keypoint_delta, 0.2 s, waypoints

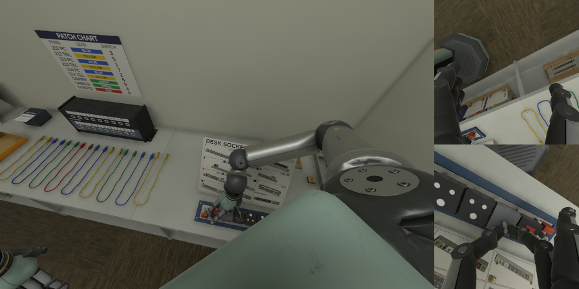R 48 753 253, -8 99 -9, -92 -11 -37, 1, tips 0 -12 144, 23 84 143, 0 7 147, -23 81 144. L -504 628 32, 1 100 0, -71 1 70, 126, tips 0 76 145, 23 -74 147, 0 -74 147, -23 -74 147. Base. Head -30 50. Camera 838, 0 77 64, 100 0 0

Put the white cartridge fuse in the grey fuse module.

R501504502494499498502500501t500507497i500505496m500488495r500500500 L500500500500500500500500500i500500500m500500500r500500500 B500500500
